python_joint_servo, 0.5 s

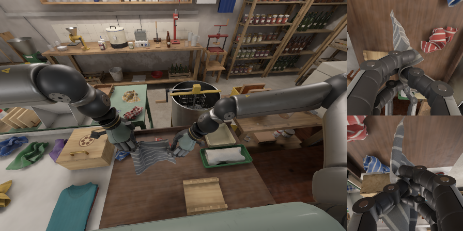R joints 102 47 -115 131 -38 0 -10, 392 -33 262, 0 57 -82, -100 0 0, 0, tips 0 -5 143, 23 1 144, 0 12 148, -23 0 144. L joints 116 47 -102 134 -70 18 0, 392 129 349, 0 -20 -98, 100 0 0, 0, tips 0 3 145, 23 4 144, 0 -13 149, -23 0 144. Torso joints 853. Base. Camera 135 -9 780, 68 -8 -73, -11 -99 0
right.servo_j([1.775, 0.821, -2.012, 2.292, -0.662, 0.009, -0.166])
right.gripper.move(0.000)
right.move_thumb(0.000, -0.005, 0.143)
right.move_index(0.023, 0.001, 0.144)
right.move_middle(0.000, 0.012, 0.148)
right.move_ring(-0.023, 0.000, 0.144)
left.servo_j([2.022, 0.812, -1.780, 2.339, -1.230, 0.308, 0.004])
left.gripper.move(0.000)
left.move_thumb(0.000, 0.003, 0.145)
left.move_index(0.023, 0.004, 0.144)
left.move_middle(0.000, -0.013, 0.149)
left.move_ring(-0.023, 0.000, 0.144)
torso.move(0.853)
base.move(0.000, 0.000, 0.000)

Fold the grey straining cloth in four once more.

right.gripper.move(0.027)
right.move_thumb(0.000, -0.025, 0.145)
right.move_index(0.023, 0.021, 0.146)
right.move_middle(0.000, 0.023, 0.146)
right.move_ring(-0.023, 0.019, 0.146)
left.move_thumb(0.000, -0.009, 0.140)
left.move_middle(0.000, 0.001, 0.144)
left.move_ring(-0.023, 0.001, 0.144)
